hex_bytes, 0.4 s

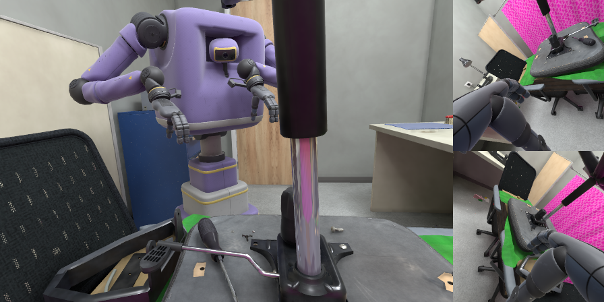R -158 95 695, -2 100 3, 58 3 -82, 83, tips 17 -11 104, 26 92 107, 7 92 107. L 124 64 822, 0 100 0, -58 0 82, 83, tips 17 11 104, 26 -92 107, 7 -92 107. Camera 1001, -1 21 98, 100 6 0

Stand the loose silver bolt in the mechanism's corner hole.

806819A0983E7F48010008008008008008008008008008007F97FC9C9800800800000800800800800800800800800800
